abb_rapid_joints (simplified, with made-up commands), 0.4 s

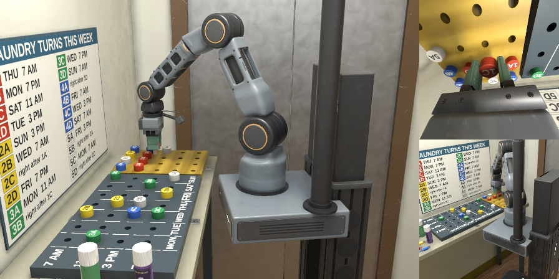R joints 37 18 114 0 48 -26, 384 -248 96, 0 -1 -100, 19 98 0, 32. Torso joints 540. Base. Camera 328 1158 540, -9 -95 -29, -99 10 -2
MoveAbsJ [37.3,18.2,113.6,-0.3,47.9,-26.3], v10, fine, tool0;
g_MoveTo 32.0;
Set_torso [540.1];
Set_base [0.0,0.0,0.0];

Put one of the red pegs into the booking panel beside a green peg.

MoveAbsJ [24.5,16.3,116.5,0.0,47.1,-13.7], v300, fine, tool0;
g_MoveTo 22.1;
